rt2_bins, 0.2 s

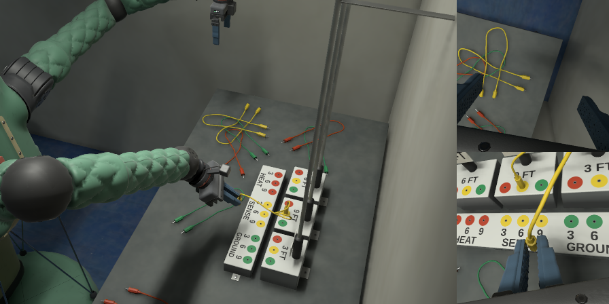R 766 142 141, 62 28 -73, 28 -95 -13, 12. L 539 719 302, 0 0 -100, 0 100 0, 110. Base. Camera 1032 -835 1249, -21 71 -68, 95 30 1

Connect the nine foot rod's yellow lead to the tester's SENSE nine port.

0 134 129 117 113 117 136 254 128 128 128 128 128 128 0 128 128 128
